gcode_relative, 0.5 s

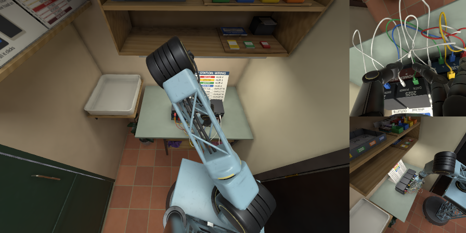R 566 149 115, 26 -3 -96, 14 99 1, 23, tips 0 -25 176, 30 125 157, 0 22 178, -30 123 159. Base. Camera 8 223 999, 53 16 -83, 28 -96 0

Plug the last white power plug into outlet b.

G91 G1 X0.5 Y4.1 Z-22.2 A1.0 B1.2 C-1.6 S23.4
M100 (ring) 0.0 -1.3 1.3
